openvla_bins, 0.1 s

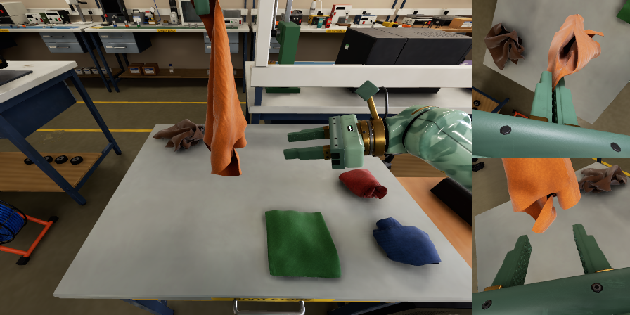R 120 -27 387, -87 7 48, 33 -64 69, 50. L -51 -229 265, 0 52 85, 19 84 -51, 2. Base. Head 0 43. Camera 1268, 0 -73 -68

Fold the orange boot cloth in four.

127 128 128 128 128 128 117 128 128 129 128 133 136 1 128 128 128 128 128
